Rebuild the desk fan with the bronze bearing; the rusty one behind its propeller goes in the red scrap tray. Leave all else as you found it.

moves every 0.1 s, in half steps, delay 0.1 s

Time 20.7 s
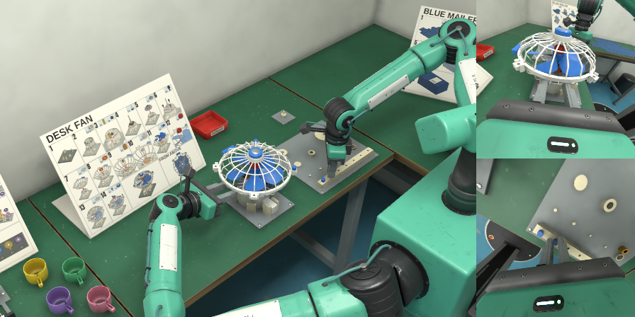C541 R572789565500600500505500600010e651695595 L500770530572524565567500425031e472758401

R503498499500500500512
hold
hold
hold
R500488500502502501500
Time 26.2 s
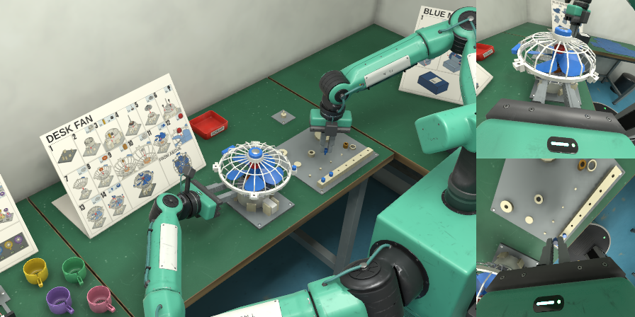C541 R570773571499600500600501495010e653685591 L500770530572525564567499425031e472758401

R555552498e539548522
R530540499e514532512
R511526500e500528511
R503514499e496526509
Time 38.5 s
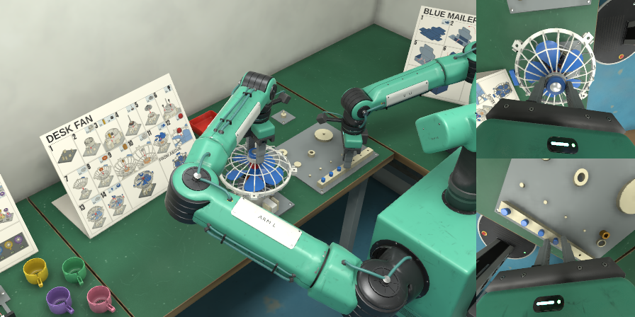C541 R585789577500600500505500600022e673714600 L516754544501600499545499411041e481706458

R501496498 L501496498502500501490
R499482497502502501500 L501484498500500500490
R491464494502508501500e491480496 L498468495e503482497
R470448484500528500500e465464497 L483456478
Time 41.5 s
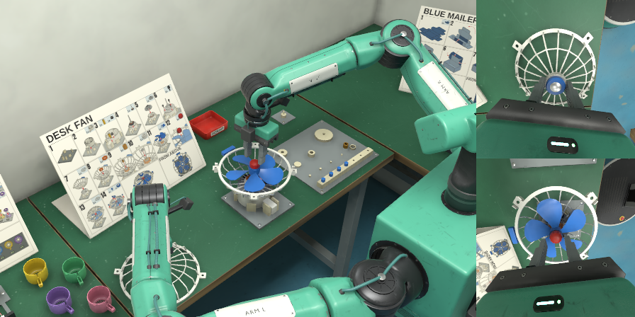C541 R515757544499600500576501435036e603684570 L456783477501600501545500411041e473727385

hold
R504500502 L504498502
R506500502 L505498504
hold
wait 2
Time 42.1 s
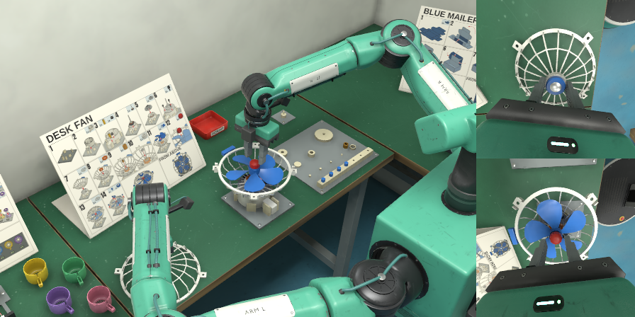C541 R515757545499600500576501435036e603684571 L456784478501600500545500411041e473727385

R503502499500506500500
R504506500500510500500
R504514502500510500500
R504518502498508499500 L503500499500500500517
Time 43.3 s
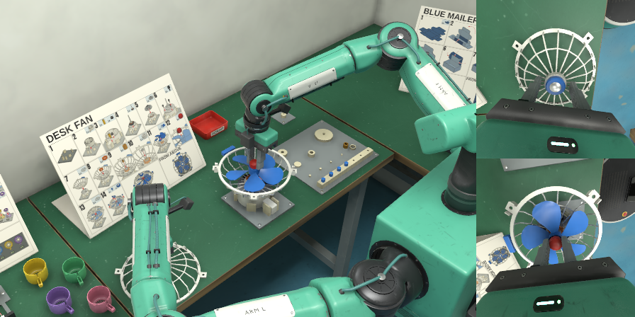C541 R515762545500600500571500430025e602686571 L456784478501600500545500411058e473727385

R503498499502450501500 L502486501
R503498499500406500500 L504474500
R502498501500386500500 L504462500
R504498502500382500500 L502454501
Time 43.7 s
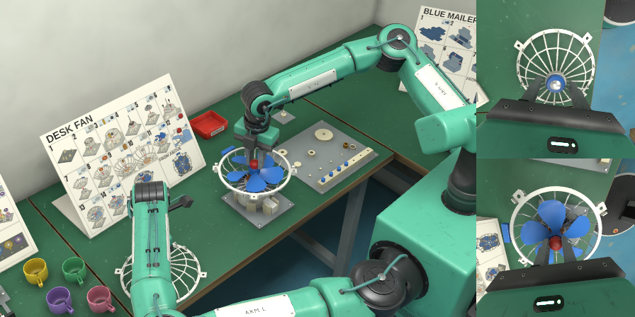C541 R515762545500600501592501460025e602689573 L456781478501600501545500411058e473726385

R504498500500382500500e497530514 L500460500
R504498500500384500500 L503474499
R503496499500382500500 L504486500
R504496500500384500500
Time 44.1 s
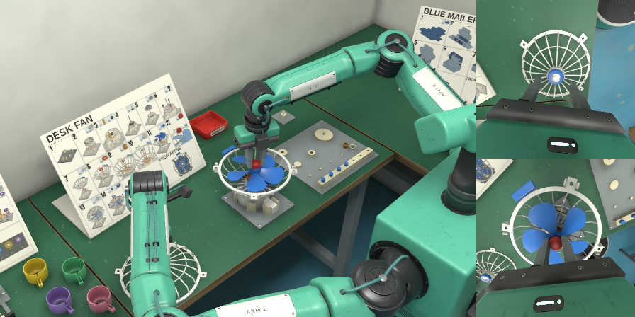C541 R515762545499600500588501547025e603695577 L456774478501600501545500411058e473725385

R504498502500384500500
R504498502501382498500
R504496502501382498500e492522503
R504496502502384501500
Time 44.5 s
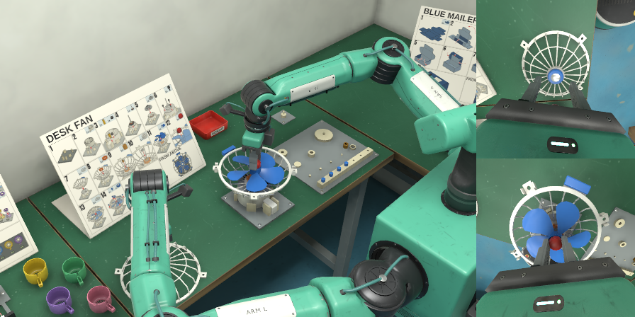C541 R515762545499600500518500598025e602702580 L456773478501600500545500411058e473724385

R504496500502384501500
R504496500503382499500
R504496502501382498500
R504496502500384500500
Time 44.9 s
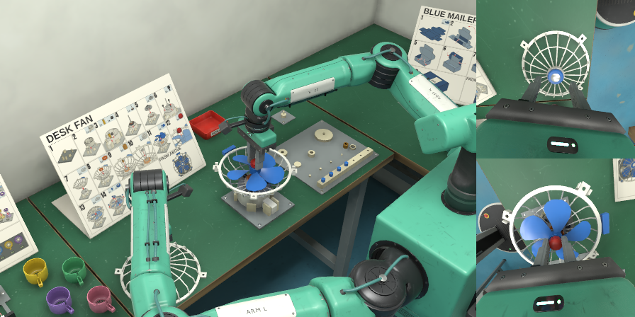C541 R515762545499600500435499576025e602706581 L456773478501600500545500411058e473724386

R504496502502384501500e494512500
R503498499502382501500
R503496499502384501500
R502496501502384501500
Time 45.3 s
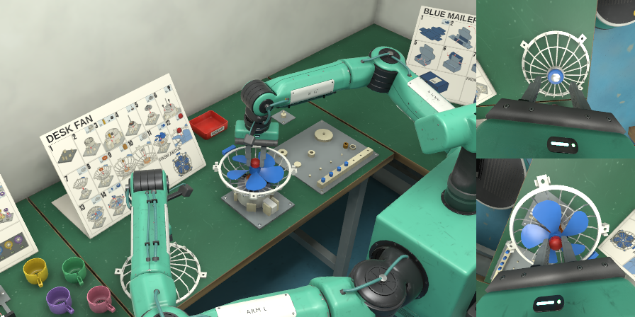C541 R515762545499600500400499496025e601710582 L456773478501600500545500411058e473724386

R502496501500382500500
R502496501500382500500
R504496500502384501500
R504496500502392501500
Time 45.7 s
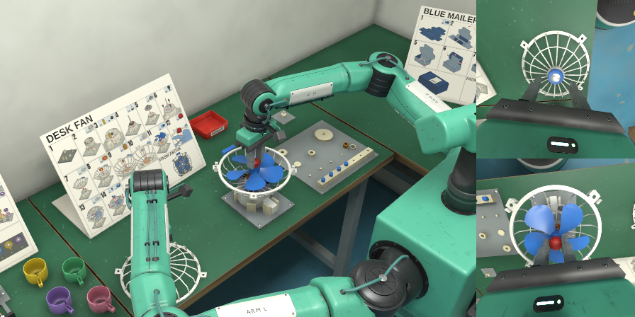C541 R515762545499600499441499420025e601714582 L456773478502600500545500411058e473724386

R503496499502432501500e493500495
R503496499501484498510
R504496500500546500509
R504498502500594500500
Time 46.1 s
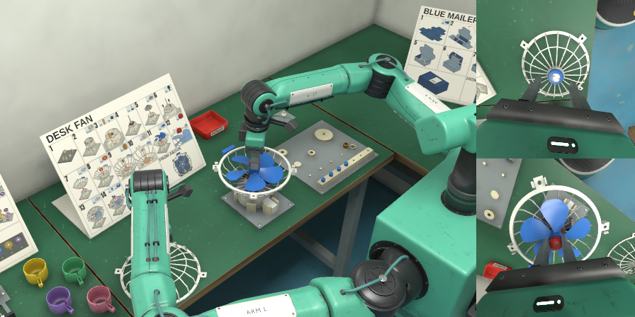C541 R515762545500600500486500401031e600715582 L456773478502600500545500411058e473725385

R504500502500614500500
R503500499500616500500
R503498499500616500500
R503498499500618500500e498482495
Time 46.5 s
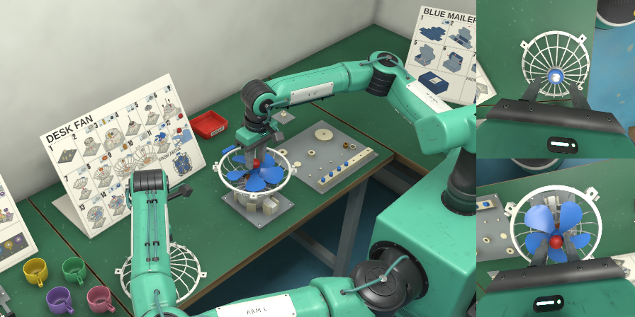C541 R515762545499600500420500440034e601713582 L456773478502600500545500411058e473725386

R503498499500618500500
R503498499500616500500
R502498501499616502500
R502496501499618502500e502480494
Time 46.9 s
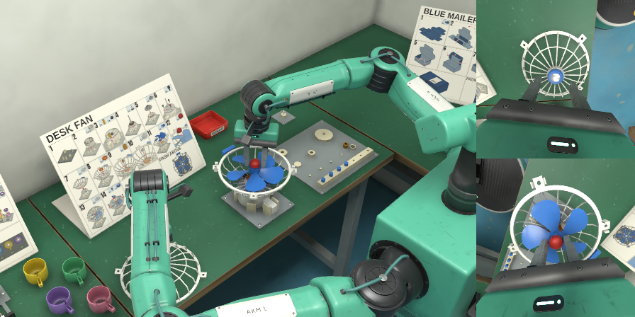C541 R515762545500600500403500525034e601709581 L456773478501600500545500411058e473724386

R504498500500618500500
R504498500500616500500
R503498499500616500500
R502498501500616500500
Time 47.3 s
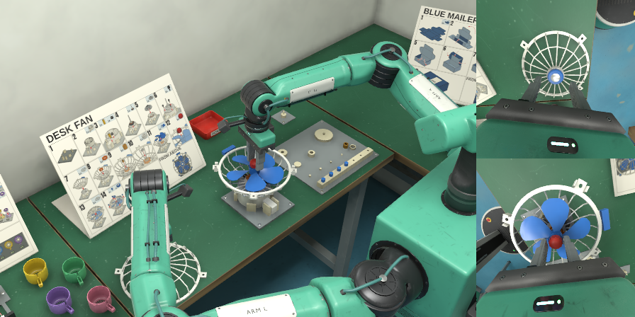C541 R515762545500600500459500591034e602705580 L456773478502600500545500411058e473724386

R502498501499616502500e499476491
R504498500500616500500
R504498500500616500500
R503498499500616500500
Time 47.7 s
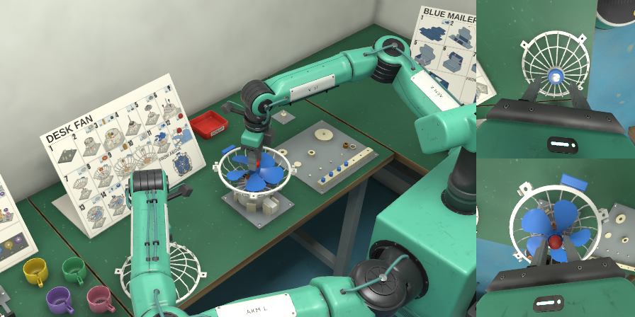C541 R515762545500600500546500589034e602699579 L456773478501600500545500411058e473724386

R503498499500618500500
R503498499500618500500e498472484
R503498499500616500500
R502498501500616500500
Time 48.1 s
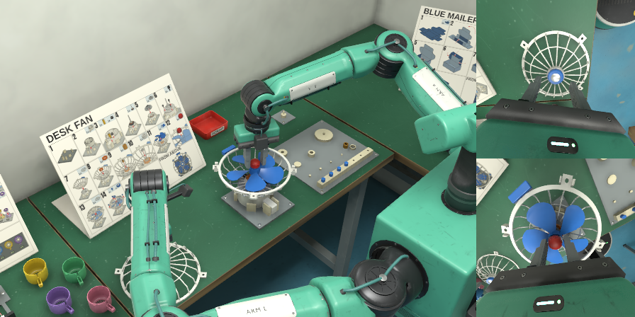C541 R515762545500600500598500519034e602694576 L456773478502600500545500411058e473724386

R504498502500618500500
R504498500500608500500
R503498499500566500500
R503498499500524500500
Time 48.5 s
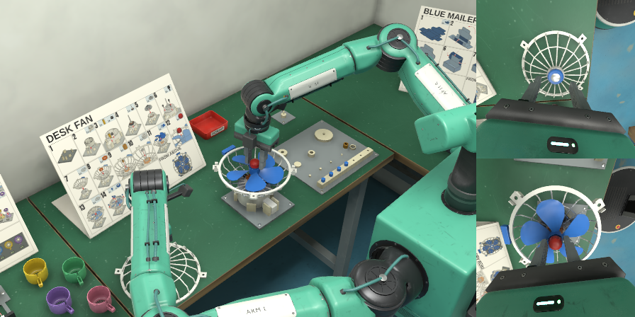C541 R515762545499600500578501438034e603687572 L456773478502600500545500411058e473724386

hold
hold
R504498502500448500466
R502498501500400500500
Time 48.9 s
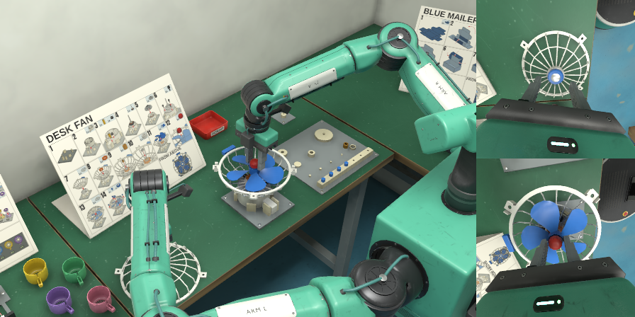C541 R515762545500600500571500429034e602686572 L456773478502600500545500411058e473724386

R502498501500384500500e498532516 L502496501
R503498499499384502500
R503498499499382502500
R503498499500382500500
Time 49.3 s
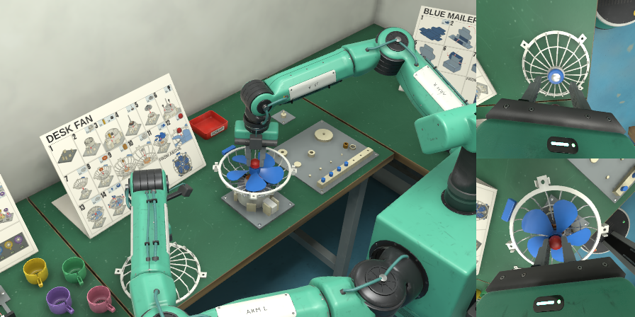C541 R515762545500600500600500504024e602693575 L456773478502600500545500411058e473724386

R503498499500382500500
R504498500500384500500e496526509
R504498500499384502500
R504498500500382500500
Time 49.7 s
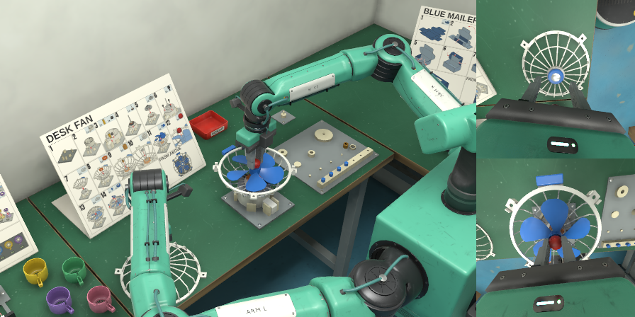C541 R515762545500600500559500580024e602699578 L456773478502600500545500411058e473724386

R502498501500382500500
R502498501500384500500
R504498502500384500500e496522505
R504498502500384500500
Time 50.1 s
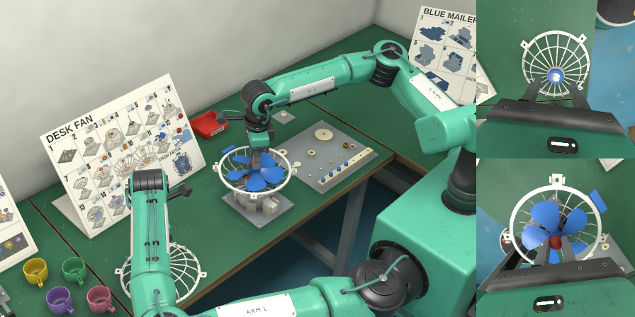C541 R515762545499600500474500597024e602705580 L456773478502600500545500411058e473724386

R504498500500384500500
R503498499502382501500
R503498499502382501500
R502498501500384500500e494514500
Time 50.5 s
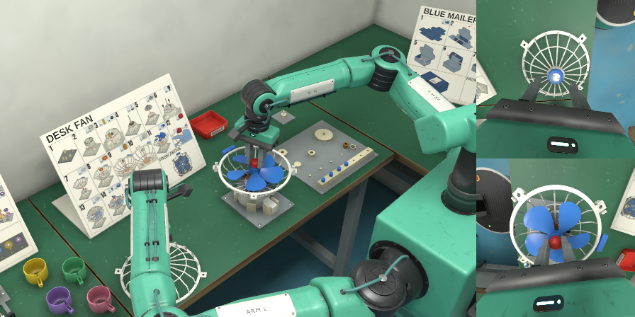C541 R515762545499600500408499540024e602709582 L456773478502600500545500411058e473724386

R504498502500384500500
R504498500502384501500
R504498500502382501500
R502496501503382499500
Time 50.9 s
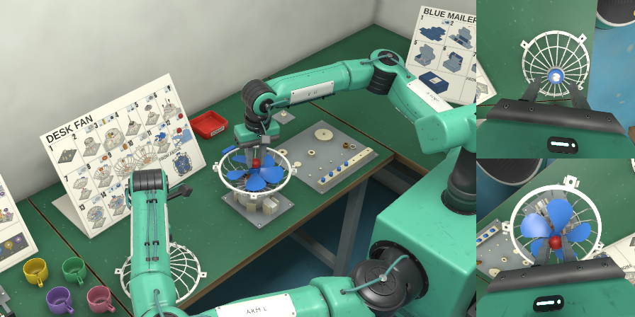C541 R515762545499600500411499454024e601712582 L456773478502600500545500411058e473724386

R502498501503384499500
R504498502502392501500
R504498502500432500500
R504498502500484500510
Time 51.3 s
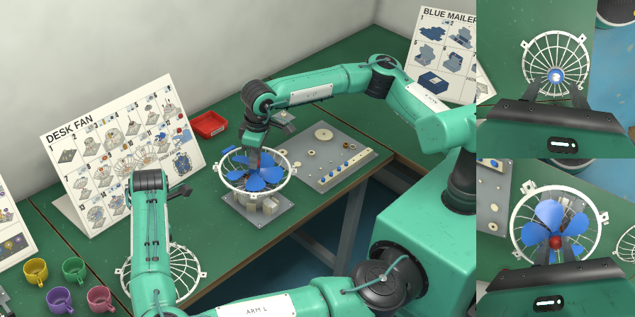C541 R515762545499600500478500402024e601716583 L456773478502600500545500411058e473724386

R503498499503546499500e496488494
R503498499503594499500
R503496499500614500500
R502498501500616500500
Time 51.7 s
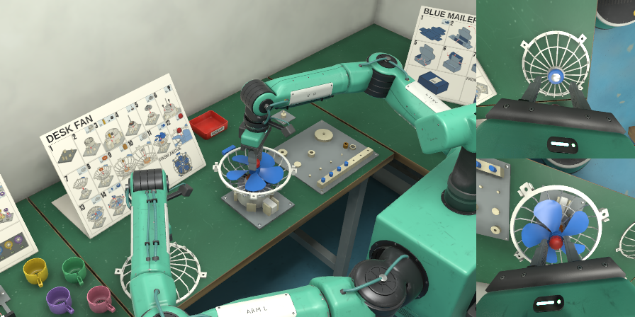C541 R515762545500600500453500412034e601714582 L456773478502600500545500411058e473724386

R504498502500616500500
R503498499500616500500e503484497
R503498499499618502500
R503498499499616502500
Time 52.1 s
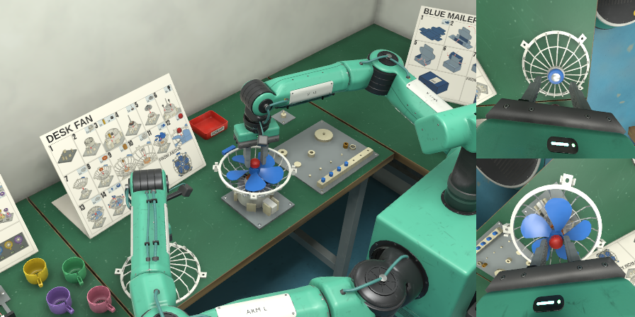C541 R515762545500600500402500481034e601711582 L456773478502600500545500411058e473724386

R504498500500616500500
R503498499500618500500e499480493
R503498499500618500500
R504498500500616500500
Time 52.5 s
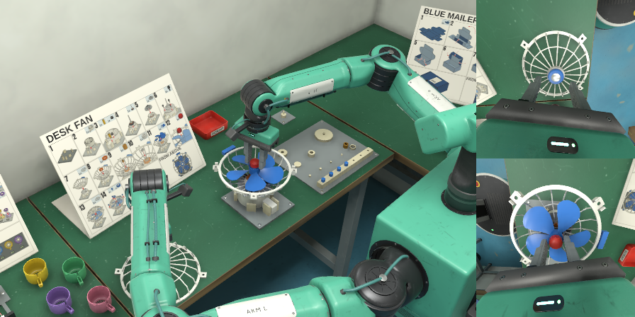C541 R515762545500600500424500565034e601707581 L456773478502600500545500411058e473724386

R504498502499616502500
R502498501499616502500e501478492
R502498501500616500500
R503496499500616500500
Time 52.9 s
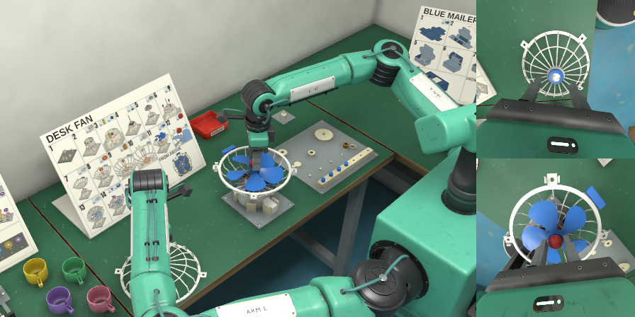C541 R515762545499600500503500600034e602702580 L456773478502600500545500411058e473724386

R503498499500618500500
R504498500500618500500
R503498499500616500500e497474486
R503498499500616500500
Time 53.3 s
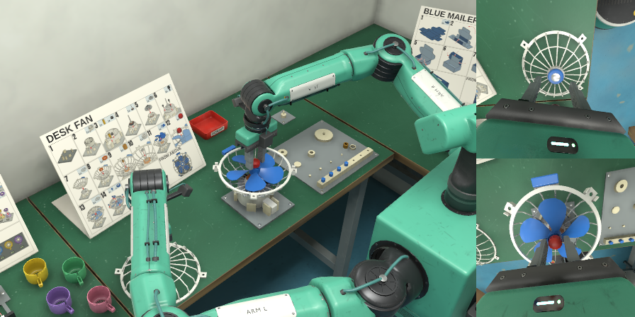C541 R515762545500600500580500560034e602697578 L456773478502600500545500411058e473724386

R503498499500618500500
R504498500500618500500
R504498502500616500500
R502498501500608500500e496472479
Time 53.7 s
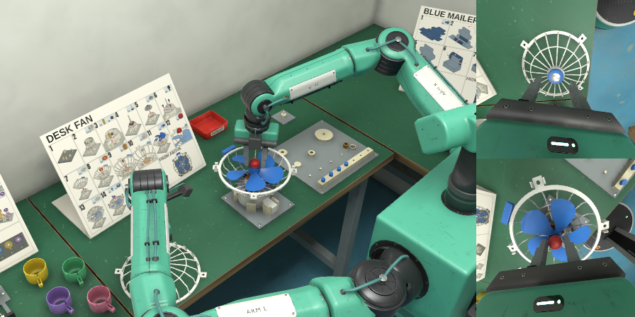C541 R515762545499600500597501475034e603691574 L456773478502600500545500411058e473724386

R503498499500568500500
hold
R504498502
hold
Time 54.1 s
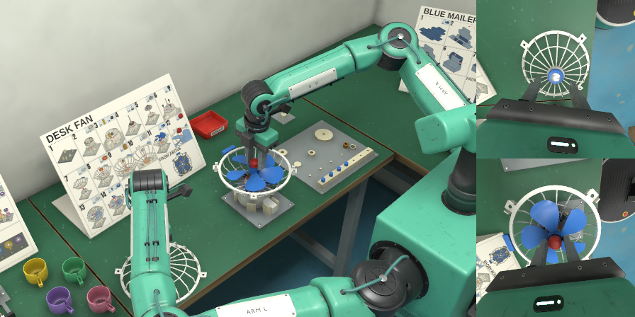C541 R515762545500600500571501430034e602686572 L456773478502600500545500411058e473724386

hold
hold
R503498499500450500466 L503498499
R503498499500400500500
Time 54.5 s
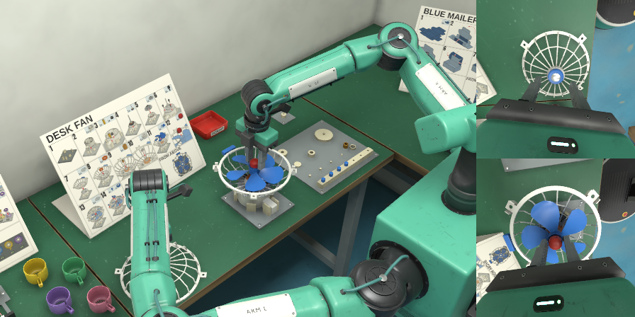C541 R515762545500600500575500434034e603686572 L456773478502600500545500411058e473724386

R502498501499386502500
R503498499499384502500
R503498499500384500500
R503498499500382500500
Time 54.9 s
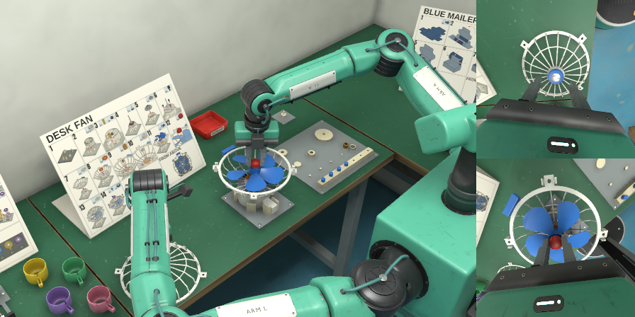C541 R515762545500600500599500515025e603693576 L456773478501600500545500411058e473724386

R503498499499382502500e496526509
R503498499499382502500
R503498499500382500500
R503498499500384500500
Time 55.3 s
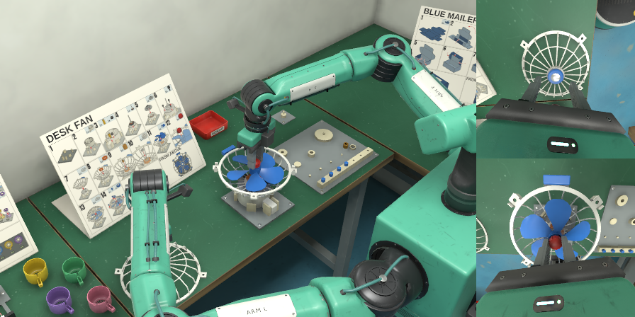C541 R515762545499600501549500587025e602699578 L456773478502600500545500411058e473725385

R504498500498384499500
R504498500498384499500
R504498500498384499500
R504498500500382500500e494522504
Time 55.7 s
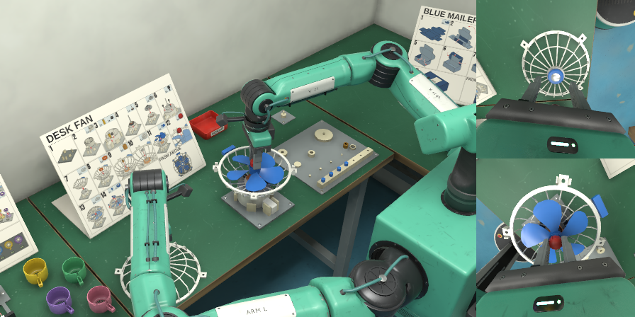C541 R515762545499600500464499593025e602705580 L456773478502600500545500411058e473724385

R504498500500382500500
R504498500501382498500
R504498500501384498500
R504498502501384498500e492514499
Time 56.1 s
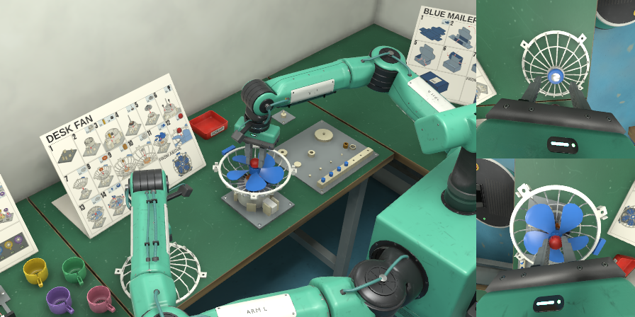C541 R515762545499600500404499529025e602709582 L456773478502600500545500411058e473724385

R504498502501382498500
R504498500501382498500
R504498500503384499500
R504498502503384499500
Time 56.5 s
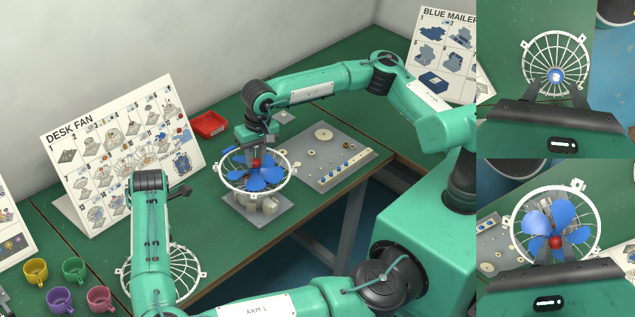C541 R515762545499600500417499444025e601713582 L456773478502600500545500411058e473724385

R504498502503384499500
R504498502503390499500
R504498502503432499500
R504498502503486499510
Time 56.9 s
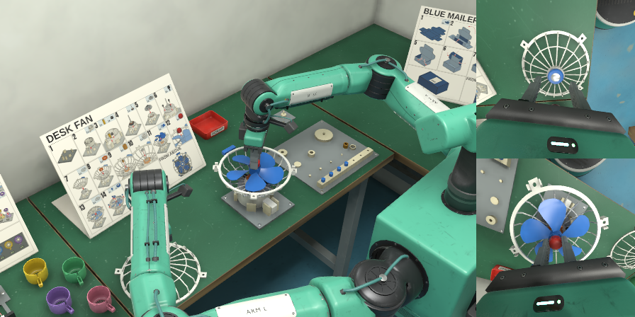C541 R515762545499600499485499401025e601716583 L456773478502600500545500411058e473724385

R504498502501546498500e496488494
R503498499500594500500
R503496499502614501500
R503498499500616500500
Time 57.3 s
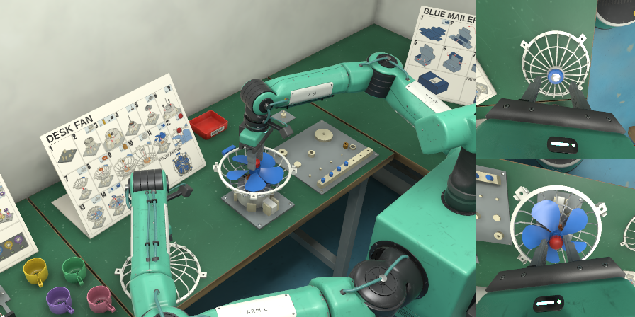C541 R515762545499600500444500417035e601714582 L456773478502600500545500411058e473725386

R503498499500616500500
R502498501500618500500
R502498501499618502500e500482496
R503498499499616502500
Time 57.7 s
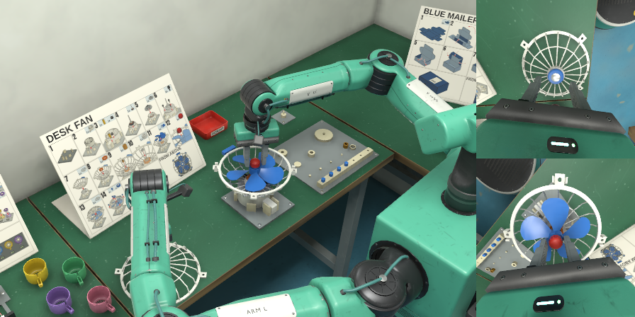C541 R515762545500600500400500492035e601712582 L456773478502600500545500411058e473724386

R504498500500616500500
R503498499500618500500
R503498499500618500500
R504498500500616500500
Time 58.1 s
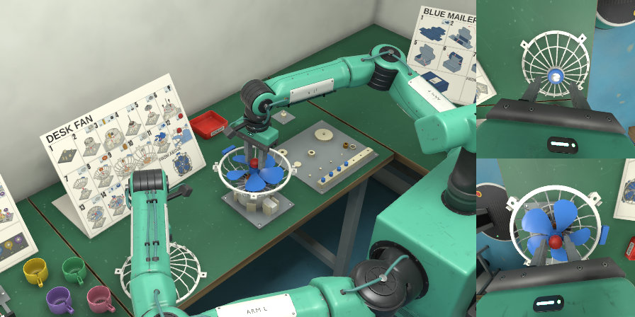C541 R515762545500600500432500573035e601707581 L456773478501600500545500411058e473724386

R504498502499616502500e500478494
R502498501499616502500
R503498499500618500500
R503498499500616500500
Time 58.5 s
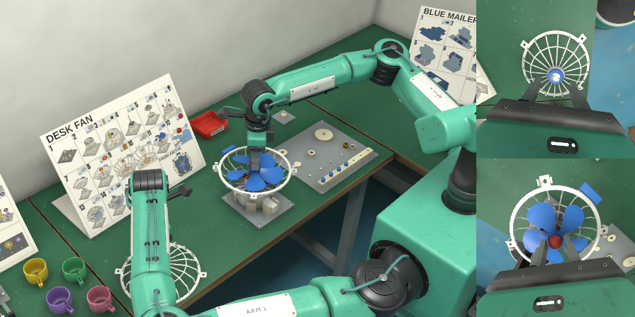C541 R515762545499600500514500599035e602703580 L456773478501600500545500411058e473724386

R504498502500616500500
R504498500500616500500e499474487
R503498499500618500500
R503496499500616500500
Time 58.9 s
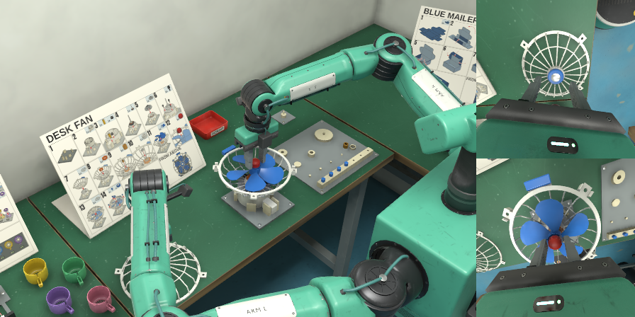C541 R515762545500600500586500551035e602697578 L456773478502600500545500411058e473724386

R503498499500616500500
R503498499500616500500
R503498499500616500500e497470480
R504498502500608500500
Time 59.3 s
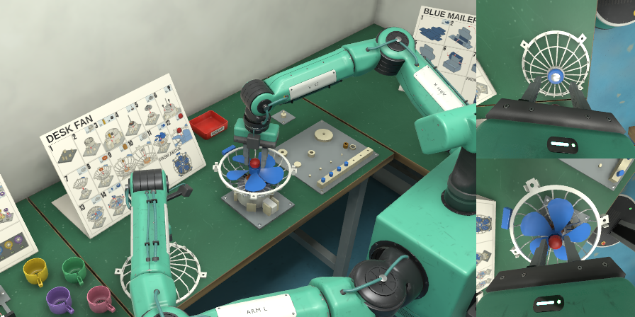C541 R515762545500600500593500465035e602692575 L456773478502600500545500411058e473724386

R504498502500568500500
hold
hold
R503498499
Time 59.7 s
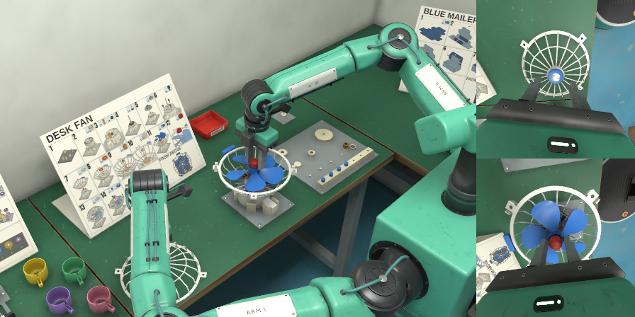C541 R515762545500600500571500430035e603687572 L456773478502600500545500411058e473725386

R503498499500492500465
R503498499500450500500
R503498499499406502500
R502498501499386502500
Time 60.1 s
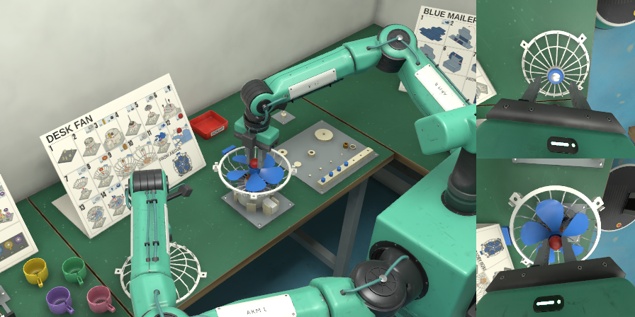C541 R515762545500600500587500451025e602688573 L456773477502600500545500411058e473725386

R503498499500384500500
R503498499500384500500
R503498499499382502500
R504498500499382502500e497526512
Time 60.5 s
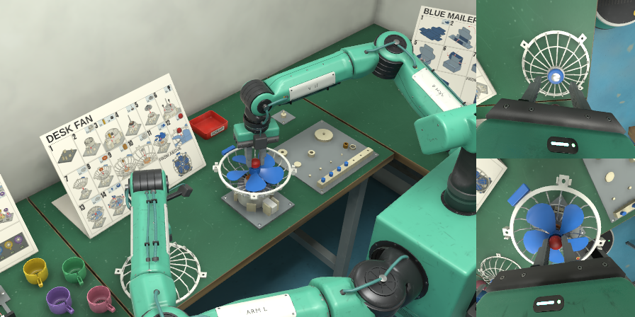C541 R515762545500600500593500537025e602695577 L456773478502600500545500411058e473725386

R504498500500382500500
R503498499500384500500
R502498501500384500500
R504498502500384500500
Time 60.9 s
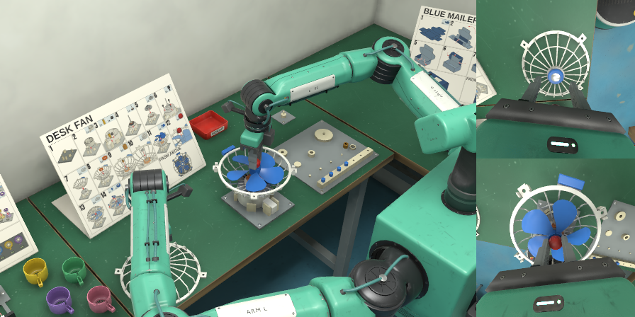C541 R515762545499600501529500596025e602701579 L456773478501600500545500411058e473724385

R504498500500384500500
R504496500500382500500
R504496500501382498500e494514500
R504496502501384498500
